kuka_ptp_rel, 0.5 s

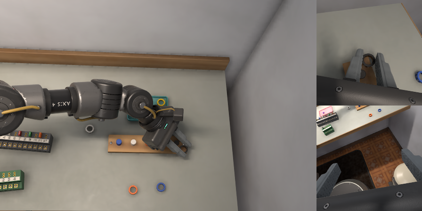R joints 113 29 -54 114 -71 21 -60, 431 -13 323, 16 76 -63, 98 -22 0, 110. L joints -59 125 21 65 4 34 -74, 692 567 36, 67 -36 -65, -48 -88 -1, 23. Torso joints 477. Camera 546 291 944, 8 40 -91, 100 -1 8

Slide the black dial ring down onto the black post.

R: PTP_REL {A1 0.01, A2 -0.11, A3 -0.06, A4 -0.11, A5 -0.01, A6 -0.03, A7 -0.05}
L: PTP_REL {A1 10.19, A2 -0.56, A3 -3.07, A4 14.98, A5 -11.82, A6 -23.55, A7 11.17}
L: GRIP(0.0)
